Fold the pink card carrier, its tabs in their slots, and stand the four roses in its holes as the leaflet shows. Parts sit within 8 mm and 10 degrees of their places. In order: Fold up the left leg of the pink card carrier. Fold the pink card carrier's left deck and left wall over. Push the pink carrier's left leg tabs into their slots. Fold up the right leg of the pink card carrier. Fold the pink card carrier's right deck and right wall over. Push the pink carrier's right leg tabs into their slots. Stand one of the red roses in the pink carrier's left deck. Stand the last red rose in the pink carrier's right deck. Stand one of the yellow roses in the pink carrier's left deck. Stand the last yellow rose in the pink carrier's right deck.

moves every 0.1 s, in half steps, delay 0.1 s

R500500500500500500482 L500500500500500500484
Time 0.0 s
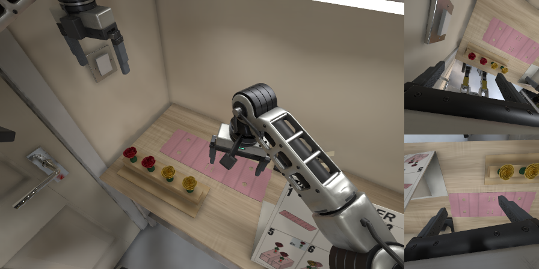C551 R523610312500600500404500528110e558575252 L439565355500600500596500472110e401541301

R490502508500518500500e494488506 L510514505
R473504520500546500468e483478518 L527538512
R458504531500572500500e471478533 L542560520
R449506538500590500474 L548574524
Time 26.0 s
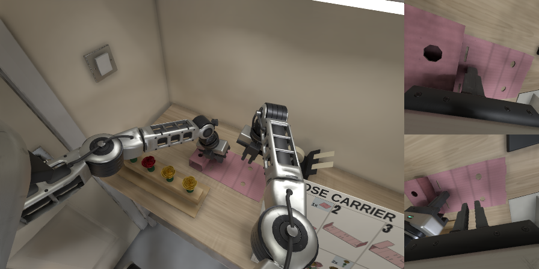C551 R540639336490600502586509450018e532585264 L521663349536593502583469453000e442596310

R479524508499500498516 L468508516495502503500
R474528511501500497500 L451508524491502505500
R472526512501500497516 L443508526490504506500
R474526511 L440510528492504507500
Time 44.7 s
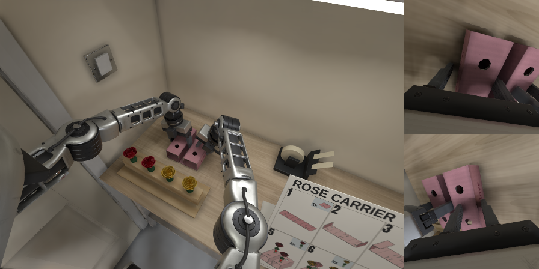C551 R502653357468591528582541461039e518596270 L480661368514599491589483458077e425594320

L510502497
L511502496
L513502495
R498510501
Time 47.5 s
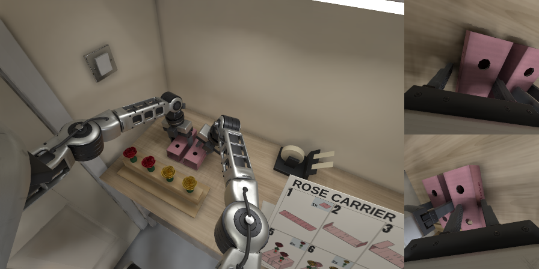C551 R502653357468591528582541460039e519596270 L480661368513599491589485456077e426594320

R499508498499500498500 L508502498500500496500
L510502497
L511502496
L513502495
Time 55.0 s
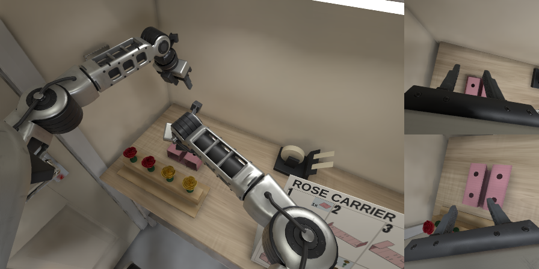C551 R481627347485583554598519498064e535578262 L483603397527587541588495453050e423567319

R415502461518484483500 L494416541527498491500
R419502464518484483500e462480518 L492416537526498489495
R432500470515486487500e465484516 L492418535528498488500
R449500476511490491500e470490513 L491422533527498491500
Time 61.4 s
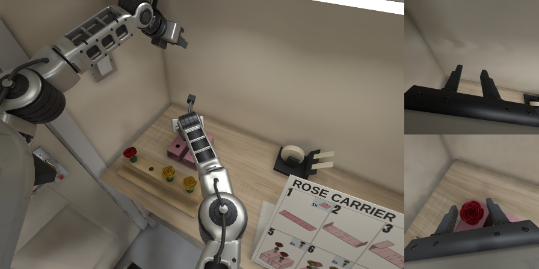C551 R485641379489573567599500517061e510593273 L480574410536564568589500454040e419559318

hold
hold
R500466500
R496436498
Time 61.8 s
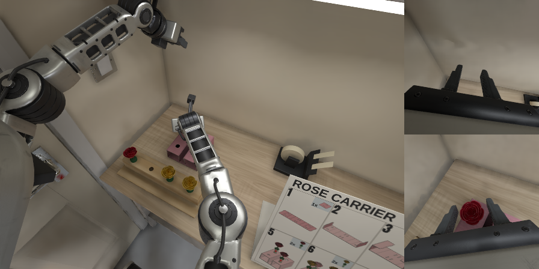C551 R485640379489573567599500517061e510593273 L480574410536564568589500453040e419559318

R478432485498498501500
R453448467496494500500
R437470451495490499500 L500500500
R424492440495486499503e519468493
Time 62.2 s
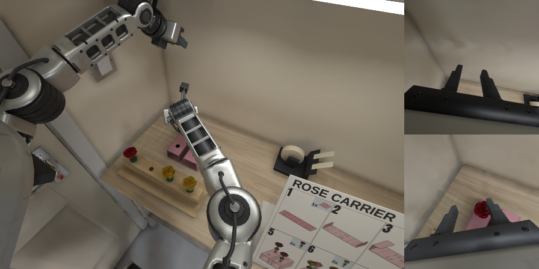C551 R478627374487574566598500520061e514585272 L480574410536564568589500453040e419559318

R418502439494486497500e505474497
R416502438494488497500
R416502438495488499500
R418502439493486500500
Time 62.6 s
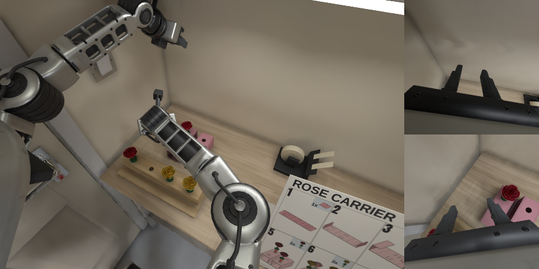C551 R460627360482577561596499529064e516579271 L480574410536564568589500453040e418559318

R417502437493486500500
R419502440495486499500
R432502451495488499500
R451502464495492499500
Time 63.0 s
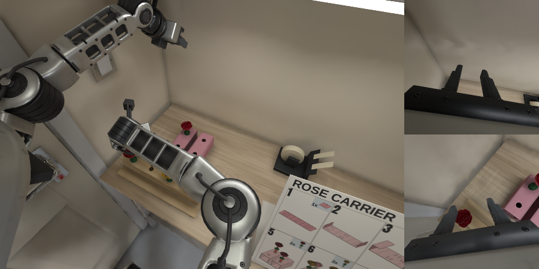C551 R442627347477580555592500539064e512576272 L480574410536564568589500454040e418559318

R475502480
R492500493
R500500500
hold
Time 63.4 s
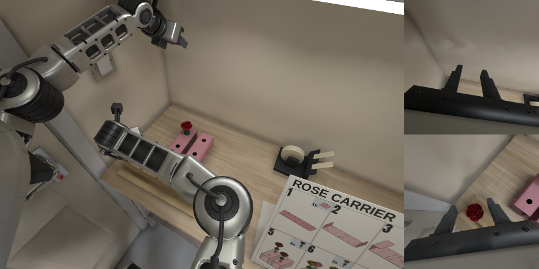C551 R437628343476581553591500541064e509576273 L480574410536564568589500453040e418559318

R501504502
R500522500
R500544500500500500497
R500554500
R500552500500500500496
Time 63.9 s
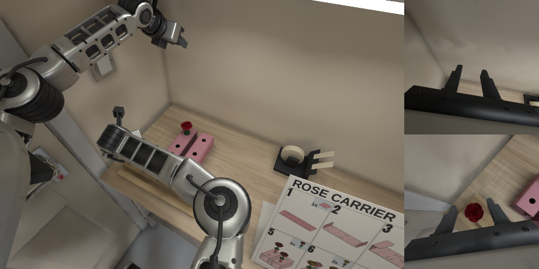C551 R437633344476581553591500541061e509578273 L480574410536564568589500453040e418559318

R500542500
R500530500500500500496
R500516500
R500504500500500500496
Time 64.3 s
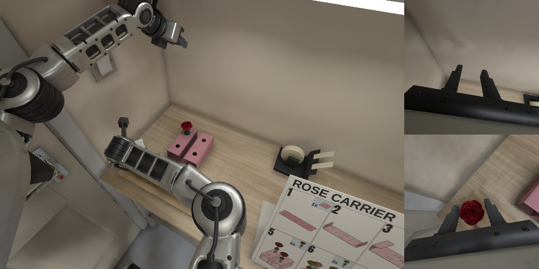C551 R437642344476581553591500541053e508583273 L480574410536564568589500454040e418559318

hold
R500500500500500500496
hold
R500500500500500500496
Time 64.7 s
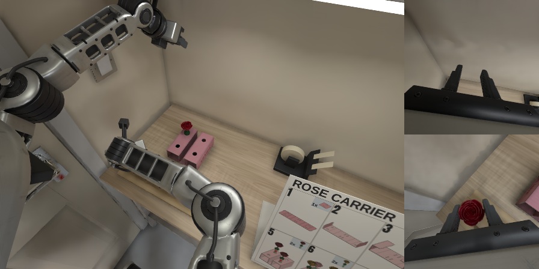C551 R437643344476581553591500541046e508584273 L480574410536564568589500453040e418559318

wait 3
R500476500
R500450500
R500430500
R505420501
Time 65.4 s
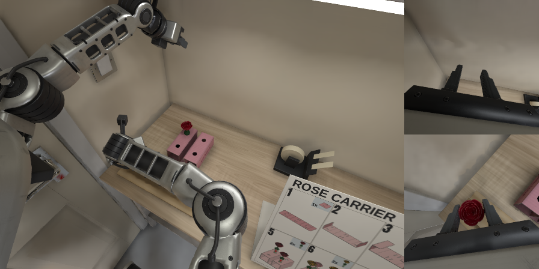C551 R437637344476581553591500541046e509581273 L480574410536564568589500453040e418559318

R531430505500502500500
R562450511500506500500
R585476515500510500500e553480481
R598496517500512500500
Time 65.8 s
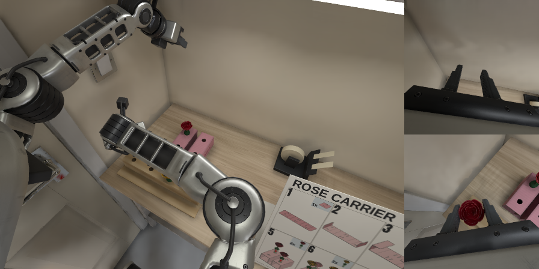C551 R444622345477581554592500539046e514574271 L480574410536564568589500453040e418559318

R603504519500510500500
R605506518500510500500
R605506518500512500500
R605506518500512500500
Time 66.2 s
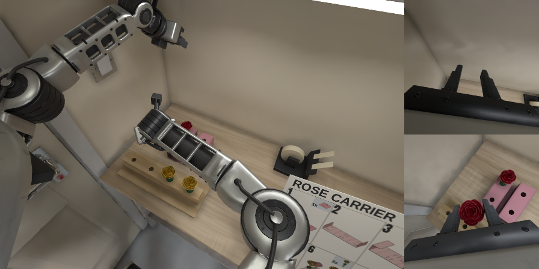C551 R467622349481581556595500532046e527574266 L480574410536564568589500453040e419559318

R605510518500512500500
R597516516500510500500
R564528511500508500500
R531538505
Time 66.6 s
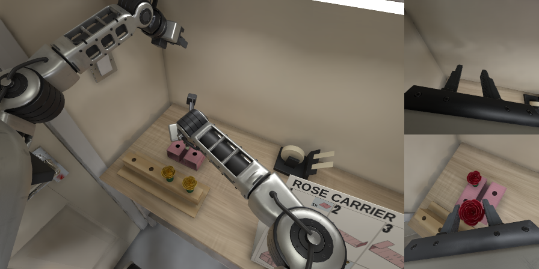C551 R490625352486581557597500523046e537576260 L480574410536564568589500453040e419559318

R511528503
hold
hold
hold
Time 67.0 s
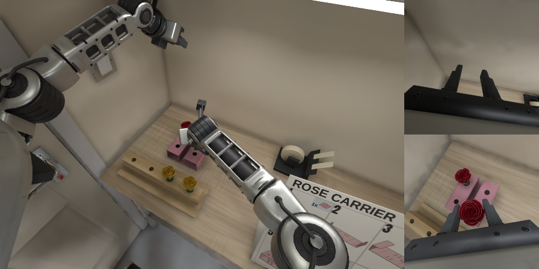C551 R494630353487581557598500522046e538579260 L480574410536564568589500454040e419559318

hold
R500508500
R500516500
R500524500
R500526500
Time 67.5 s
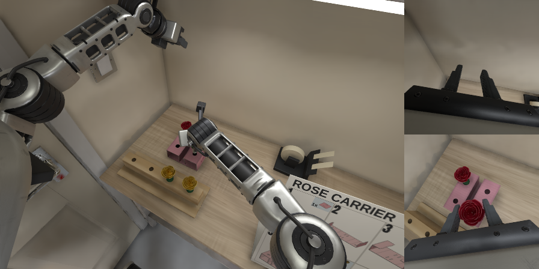C551 R494632353487581557598500522046e538580260 L480574410536564568589500453040e419559318

R500536500
R500544500
R500542500
R500532500
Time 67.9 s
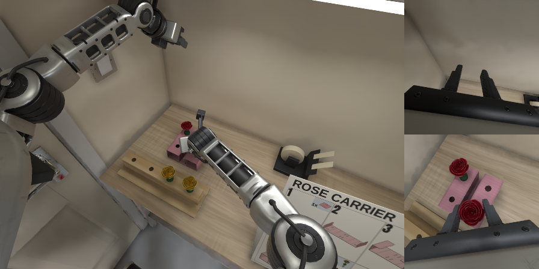C551 R494641353487581557598500522046e538584260 L480574410536564568589500453040e419559318

R502516499
R502506499
hold
hold
R500500500499500498516
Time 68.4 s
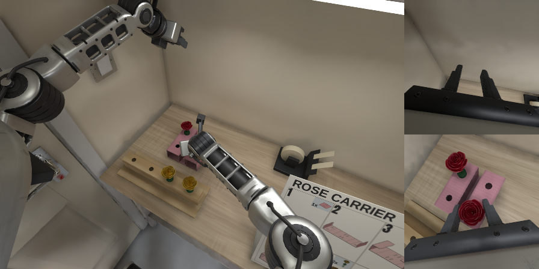C551 R494644353487581557598500522046e538587261 L480574410536564568589500453040e419559318

hold
hold
hold
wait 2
R500458500
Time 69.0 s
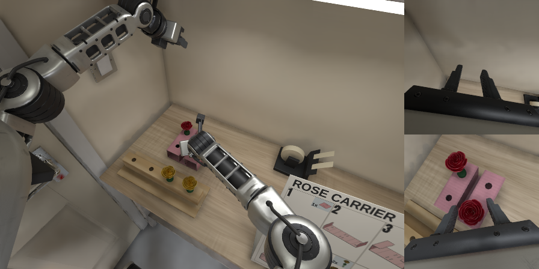C551 R494644353488581557598500522062e537587261 L480574410536564568589500453040e419559318

R498418497e504450495
R485420479500506500500
R469446458496512500500
R456474440493516500500
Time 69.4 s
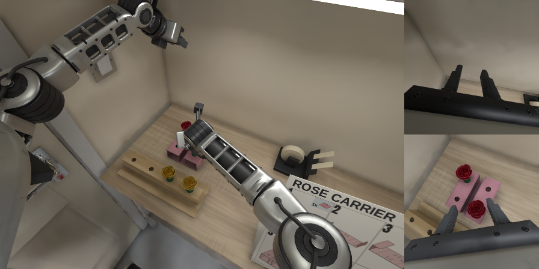C551 R491630349489581557598500519062e538578260 L480573410536564568589500453040e419559318

R449494428493520500503
R446504423493522500500
R445506425493520500500
R454506437495516499500
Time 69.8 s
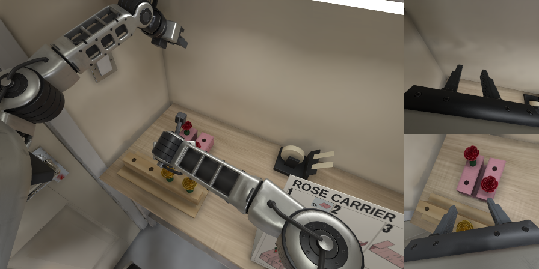C551 R480628334498584554600500504065e537572259 L480574410536564568589500453040e419559318

R467504452496512500500
R483502475496508500500
hold
R498500501500500500500
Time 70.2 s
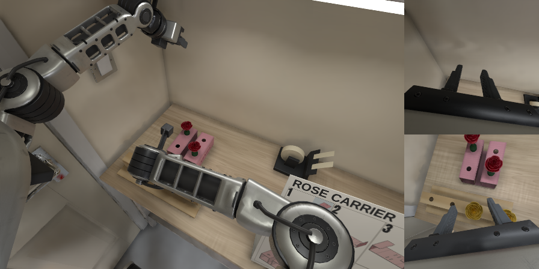C551 R474629325503586551600500495065e534570261 L480574410536564568589500453040e419559318

hold
hold
R501520497500500500497
R501540497
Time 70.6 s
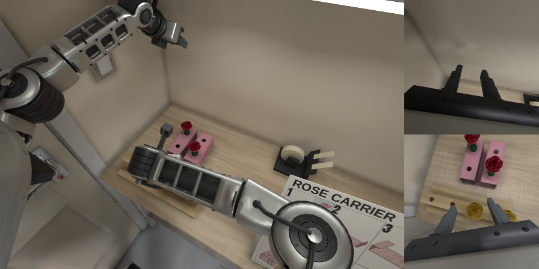C551 R474629325503586552600500495065e534570261 L480574410536564568589500453040e419559318

R502550499e499520505
R500550500500500500496
R500542500
R500530500500500500496
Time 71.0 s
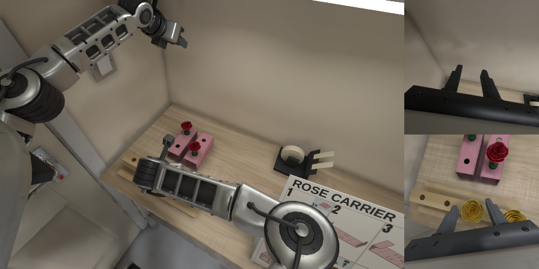C551 R474640325503586551600500495058e534574262 L480574410536564568589500454040e419559318

R500516500
R500504500500500500496
hold
R500500500500500500496
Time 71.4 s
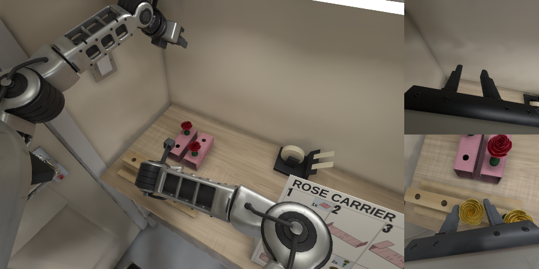C551 R474643325503586551600500495050e533577263 L480574410536564568589500454040e419559318

hold
R500500500500500500496
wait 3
R500476500
R500450500
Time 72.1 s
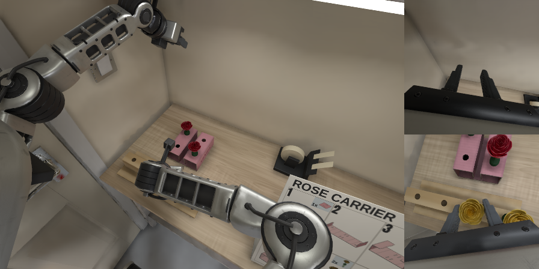C551 R474643325503586551600500495046e533577263 L480574410536564568589500453040e419559318

R500428500
R500420504
R502432524e493464495
R505452548
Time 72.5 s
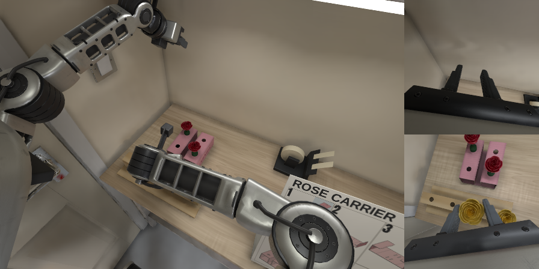C551 R474627326503586552600500495046e534570261 L480573410536564568589500453040e419559318

R503476570
R504496583
R507506588
R507508588
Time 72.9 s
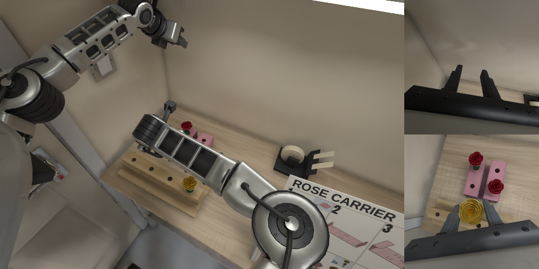C551 R476623342503586551600500495046e528569264 L480574410536564568589500454040e419559318

R506512587
R507520579
R505532553
R502540524
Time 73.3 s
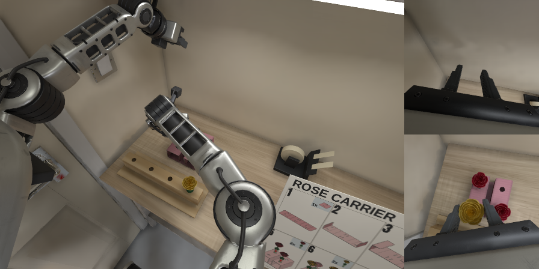C551 R477626359502586551600500495046e516575270 L480574410536564568589500454040e419559318

R501526509
R501510502
hold
hold
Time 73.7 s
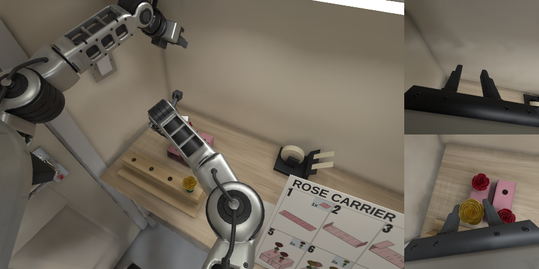C551 R477631361503586552600500495046e514579272 L480574410536564568589500454040e419559318

R500506500
R500514500
R500522500
R500528500
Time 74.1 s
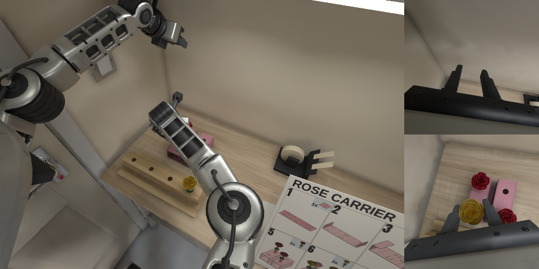C551 R477633361503586552600500495046e514580272 L480574410536564568589500453040e419559318

R500538500
R500544500
R500540500
R501532502
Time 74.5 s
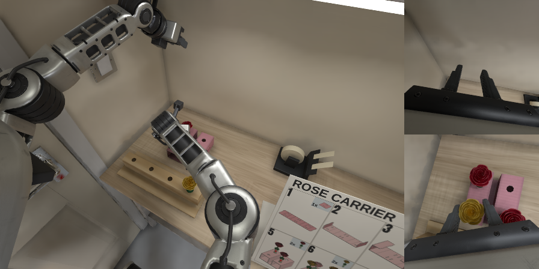C551 R477641361503586551600500495046e513584272 L480574410536564568589500453040e419559318

R500518500
hold
hold
hold
R500500500498500501515
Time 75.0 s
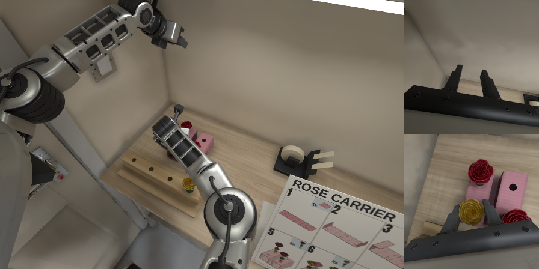C551 R477644361503586552600500495046e513586272 L480574410536564568589500453040e419559318

hold
hold
hold
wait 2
R500458500
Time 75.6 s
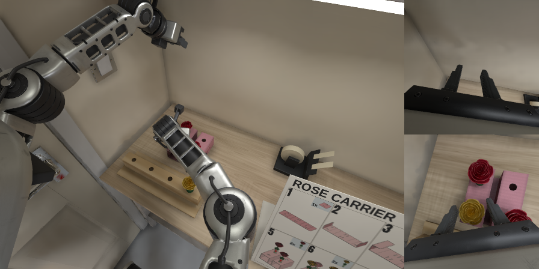C551 R477644361502586551600500495061e513586272 L480574410536564568589500453040e419559318

R502418496
R510418473
R517444446
R526472425
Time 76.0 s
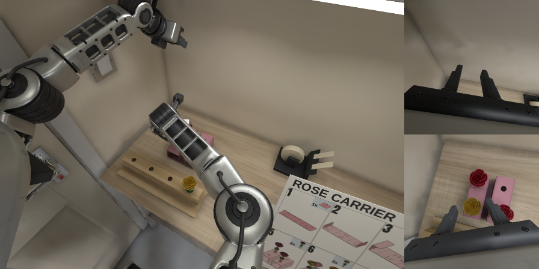C551 R479630357502586551600500496061e517579271 L480574410536564568589500454040e419559318

R531494410500500500503e582470457
R533504402e579476452
R533504402e572482449
R533506402e567484445
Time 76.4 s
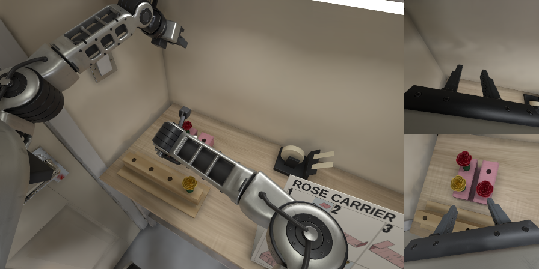C551 R485628337502586552600500496064e534572261 L480574410536564568589500454040e418558318

R533506405
R526506420
R519504441
R510504469
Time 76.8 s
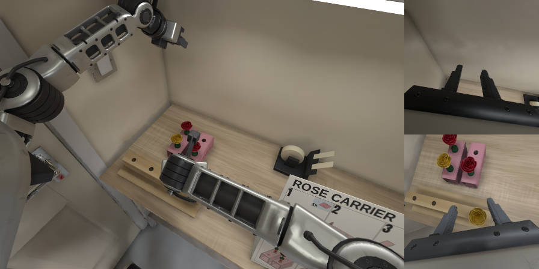C551 R491629318502586552600500496064e547569250 L480573410536564568589500453040e418559318

R503502489
hold
R500500500500500500500
hold
R500504500
R500520500
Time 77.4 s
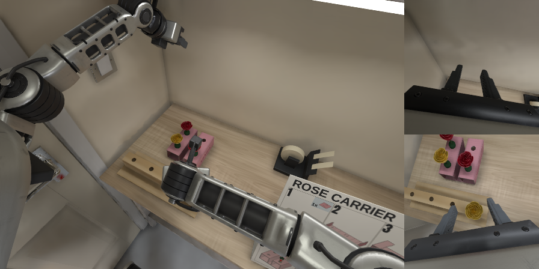C551 R492629316502586551600500496064e549569247 L480574410536564568589500454040e418559318

R500538500500500500497
R500548500
R500550500500500500496
R500542500
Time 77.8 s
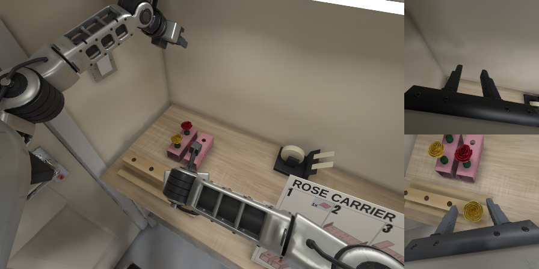C551 R492636316502586551600500496061e549573248 L480574410536564568589500454040e418559318

R500530500500500500496
R500514500
R500504500500500500496
hold
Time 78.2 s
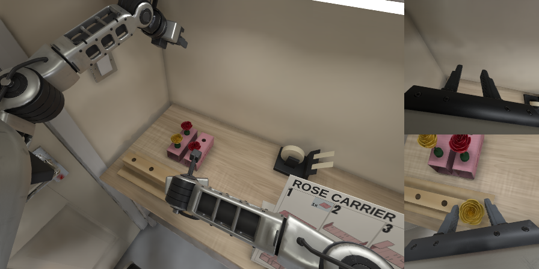C551 R492643316502586551600500496054e549577250 L480574410536564568589500454040e418559318

R500500500500500500496
hold
R500500500500500500496
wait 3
R500476500e501478495
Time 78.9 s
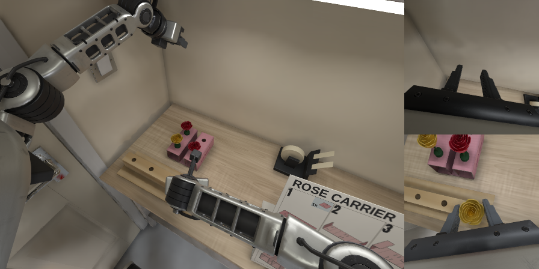C551 R492643316502586551600500496046e549577250 L480574410536564568589500453040e418559318

R500450500
R500430500
R503420505
R516430528500498500500
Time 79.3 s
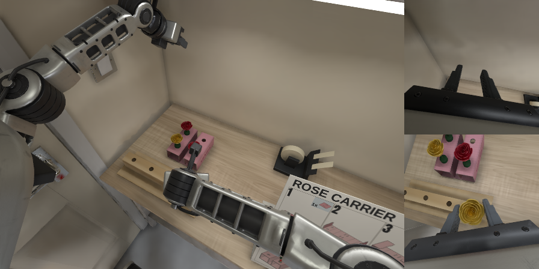C551 R492633316502586551600500495046e549571248 L480574410536564568589500453040e419559318

R530448556
R540472581500498500500e487496514
R546492591e482508524
R549502596502498499500e478518529
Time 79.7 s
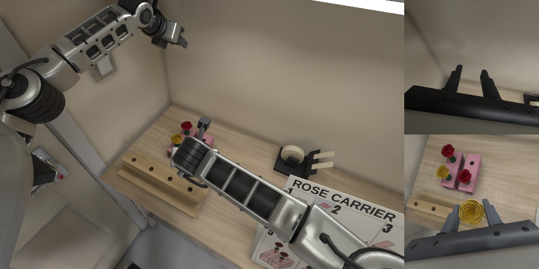C551 R498621327502586551600500497046e548568248 L480573410536564568589500453040e419559318

R545504598502496499500e470524536
R530506600e454524548
R513508603
R492512597
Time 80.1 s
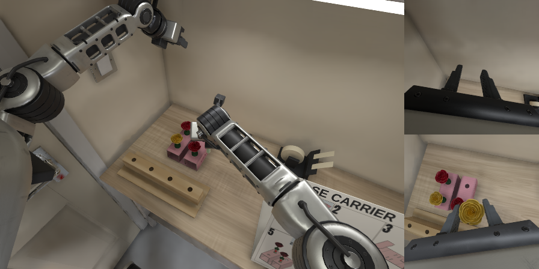C551 R507622348501586551600500499046e540572257 L480573410536564568589500453040e418558318

R477516587
R475524565
R483540538
R491538517
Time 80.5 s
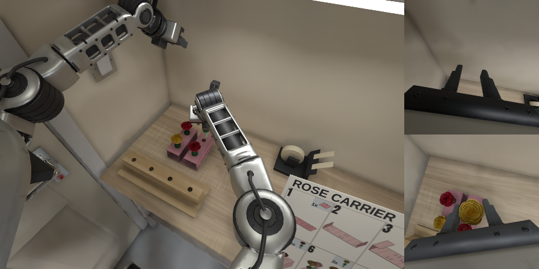C551 R504625367501586551600500499046e521578269 L480574410536564568589500454040e418559318

R499520505
hold
hold
hold
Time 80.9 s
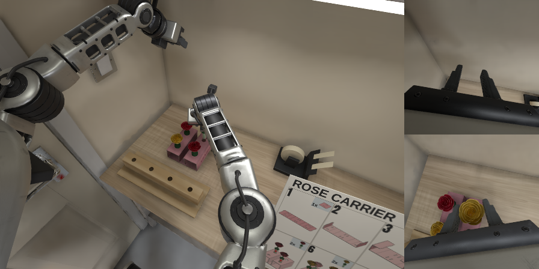C551 R503630369501586552600500499046e518582271 L480574410536564568589500454040e418559318

R498508501
R498516501
R500522500
R500526500
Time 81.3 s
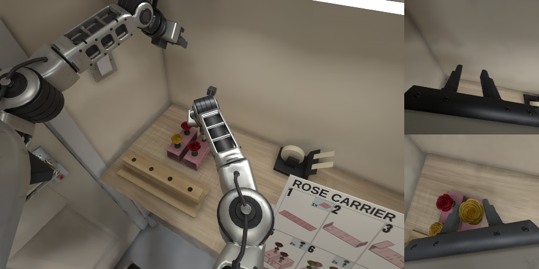C551 R503633369501586551600500499046e518583271 L480574410536564568589500453040e418559318

R500538500
R500546500
R500540500
R500532500
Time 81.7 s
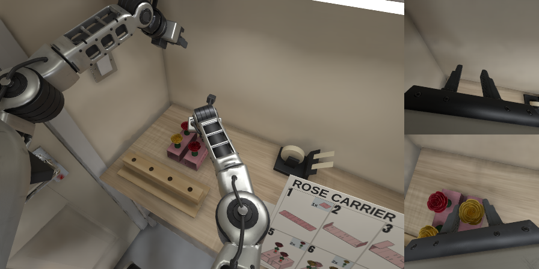C551 R503641369501586551600500499046e518587271 L480574410536564568589500453040e418559318

R500518500
hold
hold
R500500500498500501515
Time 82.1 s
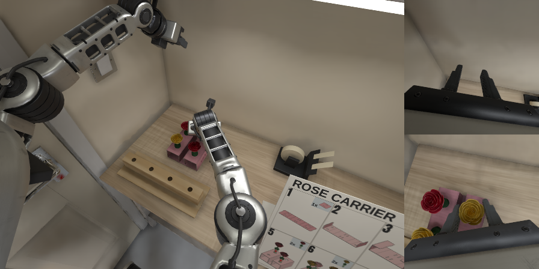C551 R503644370501586552600499499046e517589271 L480573410536564568589500454040e418559318

hold
R500500500
hold
hold
R500500500
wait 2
R500460500
